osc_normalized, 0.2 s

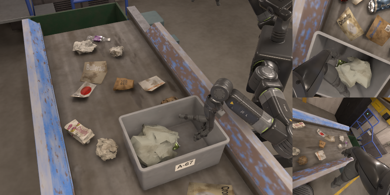R 362 67 535, 0 0 -100, 100 0 0, 96, tips 15 -12 123, 21 106 124, 4 106 125, -13 107 122, -28 104 102. L 250 561 220, 75 30 -58, 59 8 80, 96, tips 6 24 117, 21 -105 124, 4 -107 125, -12 -107 122, -31 -112 97. Camera 122 1269 1085, 29 -65 -70, -91 -41 -1

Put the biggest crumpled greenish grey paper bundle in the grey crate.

[0.000, 0.000, 0.000, 0.000, 0.000, 0.000, -1.00, 0.000, 0.000, 0.000, 0.000, 0.000, 0.000, 0.000, 0.000, 0.000, 0.000, 0.000, 0.000, 0.000, 0.000, 0.000, -0.027, -0.012, 0.210, 0.072, -0.201, 0.001, -1.00, 0.000, 0.000, 0.000, 0.000, 0.000, 0.000, 0.000, 0.000, 0.000, 0.000, 0.000, 0.000, 0.000, 0.000, 0.000]
